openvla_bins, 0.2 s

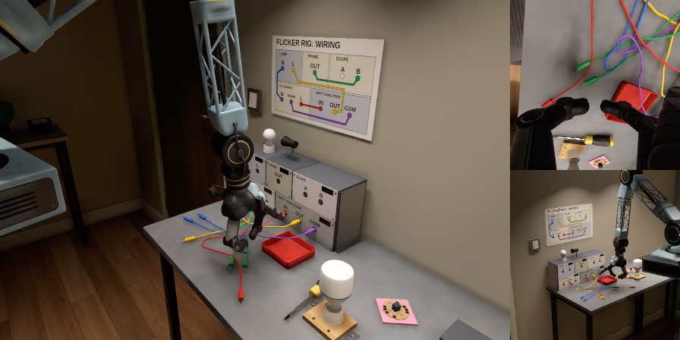R -16 191 941, 13 88 45, 55 -44 71, 17, tips 0 -21 158, 30 123 159, 0 19 160, -30 123 159. Base. Camera 620, -1 -92 -38

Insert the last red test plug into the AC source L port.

123 134 114 132 154 140 28 128 128 128 128 128 128 128 128 128 128 128 128 128 128 128
